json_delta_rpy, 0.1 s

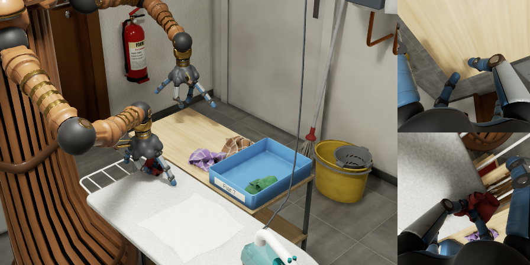R 442 -20 898, 0 12 -99, 26 96 12, 2, tips 0 2 175, 117 0 176, 0 24 175, -119 0 176. L 417 412 979, 0 0 -100, -15 -99 0, 34, tips 0 27 179, 146 0 157, 0 -27 179, -146 0 158. Base. Camera 1269 -1575 2124, -32 80 -52, 93 36 -2

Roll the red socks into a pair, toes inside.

{"right": {"position": {"x": -0.5, "y": -0.6, "z": 0.1}, "grip": 0.00}, "left": {"grip": 0.18}}
